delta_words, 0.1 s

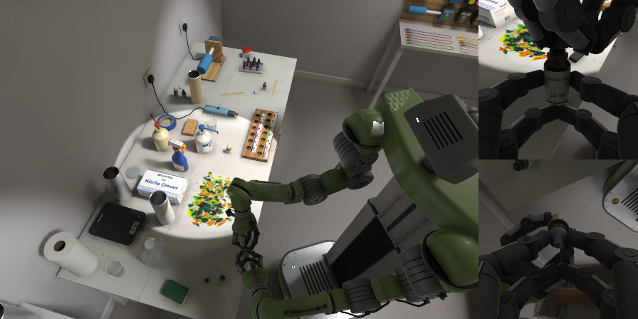R 42 1110 380, 12 88 -46, 67 27 69, 12, tips 19 -14 146, 18 14 146, -18 6 143, -18 -6 143. L 40 1168 357, -24 47 85, 96 -1 27, 18, tips 18 15 146, 18 -18 147, -18 -4 143, -18 5 142. Base. Camera 1328, 1 82 58, 100 -1 0

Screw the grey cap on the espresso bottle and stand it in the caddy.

R left 7 up 1 near 4 tipaway 4 cw 23 tipright 13 close 12t500512495i499482492m500490495r500510495 L right 0 tipaway 0 close 15t500469483i500545472m500531478r500470479 B500500500
